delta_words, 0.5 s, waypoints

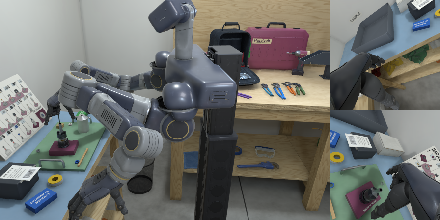R -456 530 1040, -3 100 -3, -81 -4 -58, 69, tips 15 -10 124, 15 105 124, 6 43 75, -10 40 66, -21 39 59. L -160 517 505, 0 100 0, 100 0 9, 96, tips 15 12 123, 21 -106 124, 4 -106 125, -13 -107 122, -28 -104 102. Base. Camera 699, 0 42 91, 100 -1 0

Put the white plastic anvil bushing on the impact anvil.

R left 7 up 8 away 32 cw 7 close 36t500526501i500474502m500500500r500500500l500500500 L right 0
